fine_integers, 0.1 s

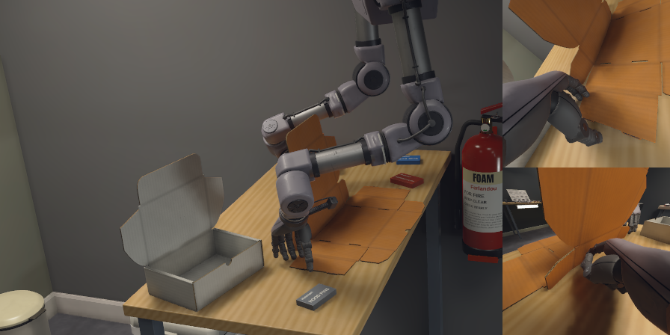R 179 -89 870, -57 15 -81, 5 99 14, 0, tips 33 78 94, 26 110 121, 5 40 64, -11 37 59, -27 36 55. L 280 277 871, -10 7 -99, -24 96 10, 73, tips 15 -2 124, 24 -89 126, 5 -93 125, -15 -91 122, -37 -91 108. Base. Camera 358 1825 1665, 1 -94 -34, -99 3 -11
17936,-8928,86973,-111,-25229,-2005,0,3257,7821,9448,2646,11023,12149,500,4020,6372,-1122,3745,5872,-2686,3629,5468,28024,27697,87074,3816,-30199,-1324,7346,1475,-221,12448,2431,-8879,12564,500,-9254,12543,-1474,-9118,12169,-3726,-9079,10846,0,0,0

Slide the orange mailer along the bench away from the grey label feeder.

16804,-7559,86970,-198,-25219,-2051,0,3252,7815,9444,2648,10977,12129,500,4022,6362,-1166,3744,5864,-2660,3597,5482,26748,29251,86872,3837,-30170,-1426,7276,1450,-265,12420,2425,-8913,12564,500,-9173,12541,-1512,-9129,12171,-3715,-9084,10861,-7,2,0
